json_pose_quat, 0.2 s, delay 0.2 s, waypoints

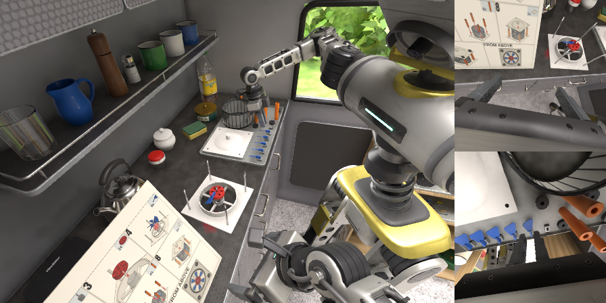R 174 -471 922, -24 14 -96, -52 -86 0, 16. L 390 105 1002, 43 -47 -77, -74 -67 0, 110. Base. Camera 441 306 1491, -10 -74 -66, -98 20 -8
{"right": {"position": [0.174, -0.471, 0.922], "rotation": [0.037, -0.954, 0.266, 0.135], "gripper": 0.016}, "left": {"position": [0.390, 0.105, 1.002], "rotation": [0.137, 0.860, -0.380, 0.313], "gripper": 0.110}, "base": [0.000, 0.000, 0.000]}

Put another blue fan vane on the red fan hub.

{"right": {"position": [0.157, -0.460, 0.898], "rotation": [0.037, -0.956, 0.258, 0.134]}, "left": {"position": [0.389, 0.106, 1.002], "rotation": [0.137, 0.859, -0.382, 0.312]}}
